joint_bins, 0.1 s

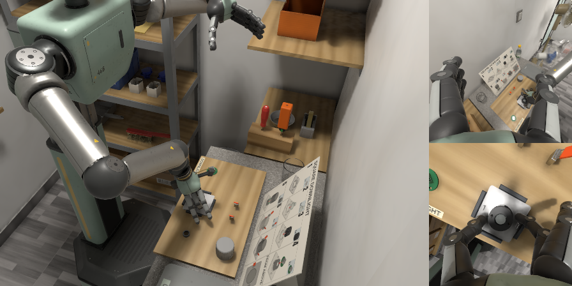R joints 71 28 -112 106 -46 -34 -151, 447 -48 46, 24 20 -95, 60 -80 -1, 52, tips 0 -36 145, 23 100 132, 0 34 147, -23 100 132. L joints 68 56 -17 141 -81 -6 -154, 493 131 601, 69 -60 -41, -70 -69 -16, 126, tips 0 76 145, 23 -74 147, 0 -74 147, -23 -74 147. Torso joints 865. Camera 799 -782 1085, -27 68 -69, 92 39 2

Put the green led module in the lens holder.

128 128 128 128 128 128 128 106 128 128 128 128 128 128 128 128 128 128 128 128 128 128 128 128 128 128 128 255 128 128 128 128 128 128 128 128 128 128 128 128 128
